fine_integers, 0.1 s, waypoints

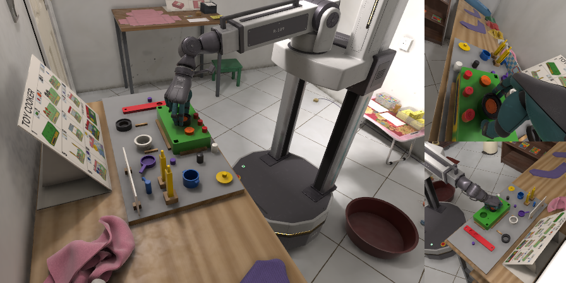R 646 -14 924, 2 2 -100, 79 61 3, 59, tips 15 9 122, 24 84 123, 6 83 123, -8 28 66, -17 31 57. Base. Camera 1080 712 1473, -49 -62 -61, -81 59 4
64587,-1370,92419,13826,28062,460,5923,1546,949,12201,2366,8418,12266,609,8328,12271,-767,2844,6641,-1704,3113,5735,0,0,0

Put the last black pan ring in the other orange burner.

65393,-1962,95419,13827,28060,458,6263,1540,913,12201,2362,8522,12261,606,8635,12269,-869,3048,7407,-1704,3013,6535,59,48,0
